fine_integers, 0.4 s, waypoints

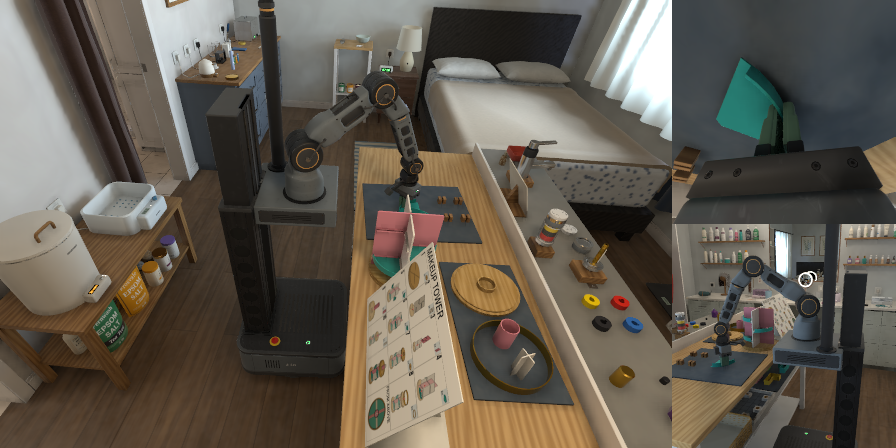R 461 139 27, 0 1 -100, -71 70 0, 4. Base. Camera 179 -1075 900, 0 77 -64, 100 3 3
46141,13858,2705,-12158,28904,65,419,0,0,0

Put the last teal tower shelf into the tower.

46121,13730,4095,-12158,28907,65,0,-4,0,-2
